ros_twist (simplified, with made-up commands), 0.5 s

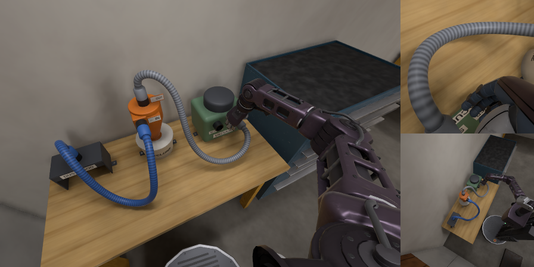R 565 -315 156, 44 -44 -78, -19 81 -56, 52, tips 17 8 104, 20 72 106, 5 73 105, -10 71 102, -23 72 92. Base. Head -15 50. Camera 126 -23 676, 62 -17 -77, -26 -97 0

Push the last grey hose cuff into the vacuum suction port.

twist: {linear: {x: -0.152, y: 0.023, z: 0.156}, angular: {x: 0.00, y: 0.00, z: 0.00}}
gripper: {position: 0.074}
thumb: {thumb_x: -0.004, thumb_y: -0.010, thumb_z: 0.001}
index: {index_x: -0.002, index_y: 0.008, index_z: 0.002}
middle: {middle_x: -0.002, middle_y: 0.004, middle_z: 0.000}
ring: {ring_x: 0.000, ring_y: 0.008, ring_z: 0.000}
little: {little_x: 0.000, little_y: 0.008, little_z: -0.004}
cmd_vel: {linear: {x: -0.001, y: 0.000}, angular: {z: -0.001}}
head: {pan: 0.00, tilt: 0.00}
